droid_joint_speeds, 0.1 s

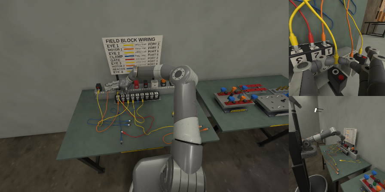R joints 20 63 51 77 -18 49 -92, 730 285 125, 7 65 -75, 1 75 66, 6, tips 0 -17 157, 30 95 177, 0 12 159, -30 103 173. Torso joints 796. Base. Head -8 47. Camera 19 146 815, 67 -9 -73, -14 -99 0

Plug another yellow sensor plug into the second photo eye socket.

[0.00, -0.04, -0.01, 0.04, 0.03, -0.12, 0.09, 1.00, 0.000, 0.000, 0.000, 0.000, 0.000, 0.000, 0.000, 0.000, 0.000, 0.000, 0.000, 0.000, 0.000, 0.000, 0.000, 0.00, 0.00, 0.00]
